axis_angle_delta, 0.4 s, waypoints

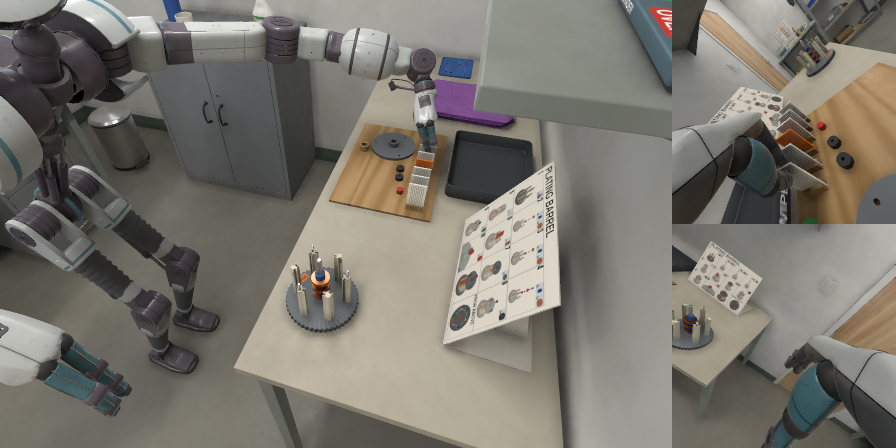R 515 -496 340, 0 0 -100, 100 0 0, 119, tips 21 -14 152, 30 130 154, 6 130 155. L 914 478 104, 30 -13 -95, -20 96 -19, 0, tips 21 -47 153, 24 -70 155, 8 -54 93. Base. Camera 915 -585 844, -20 65 -73, 96 27 -2

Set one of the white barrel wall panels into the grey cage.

right position: 0.0 0.0 0.0; middle: 0.0 0.0 0.0
left position: 0.0 0.1 0.8; thumb: 0.3 -2.5 -1.0; index: 0.5 2.5 -1.1; middle: 0.0 0.1 -0.4
base: 0.0 0.0 0.0
